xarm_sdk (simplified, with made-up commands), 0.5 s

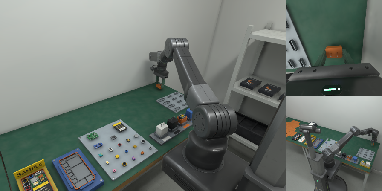R 684 -401 39, 0 0 -100, 100 -5 0, 51. Base. Camera -154 569 643, 63 -61 -48, -66 -74 6
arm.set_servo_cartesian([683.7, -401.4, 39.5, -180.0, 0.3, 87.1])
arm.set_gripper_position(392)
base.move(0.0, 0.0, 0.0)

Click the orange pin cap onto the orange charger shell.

arm.set_servo_cartesian([605.9, -356.2, 85.3, -177.8, 0.7, 68.8])
arm.set_gripper_position(316)
base.move(0.0, 0.1, 0.0)
